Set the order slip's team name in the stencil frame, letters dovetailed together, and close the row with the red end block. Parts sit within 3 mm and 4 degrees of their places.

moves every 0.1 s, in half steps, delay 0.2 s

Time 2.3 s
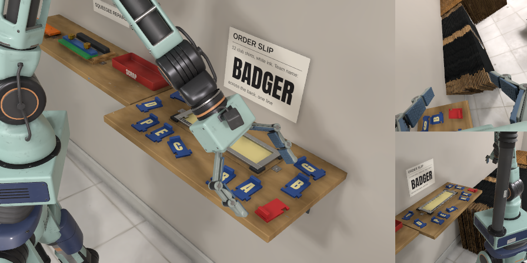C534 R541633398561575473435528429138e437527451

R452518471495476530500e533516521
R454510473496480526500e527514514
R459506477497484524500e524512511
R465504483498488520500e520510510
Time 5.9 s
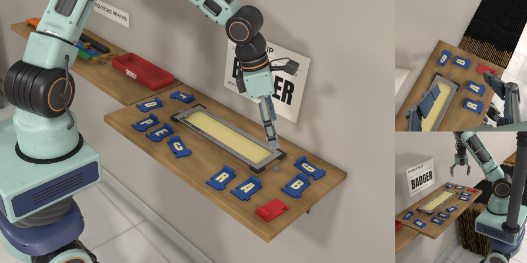C534 R558647469536593494485500401106e457545499

R568568516501558498460
R554570508501544498467
R540566499501530496500
R525550493501516496500
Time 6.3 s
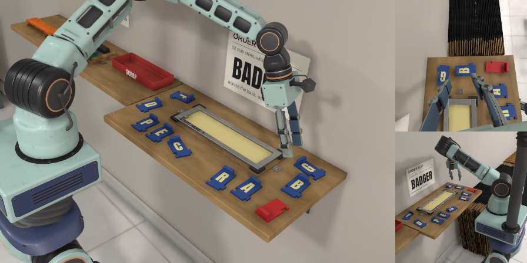C534 R573661474529593478442499418048e471572514

R517536493501508498500
R508520494
hold
hold
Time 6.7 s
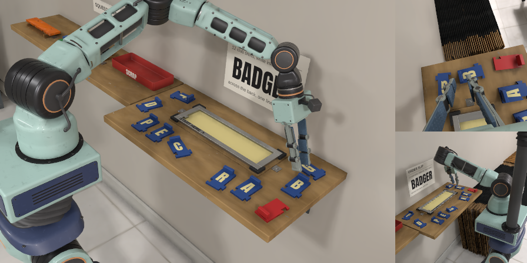C534 R580672473526593474430499428030e479585514

R499498502
hold
hold
hold
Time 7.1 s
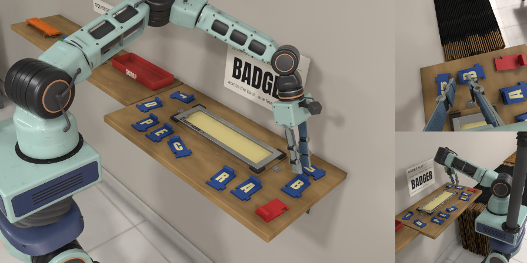C534 R580673473526593474430500428030e479585514

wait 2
R504512499
R509526498
R510530495
R506522493
R504514495
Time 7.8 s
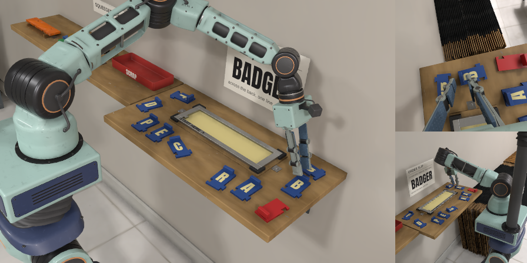C534 R581676473526593474430500428030e481587514

R502508499
hold
hold
R500500500500500500470
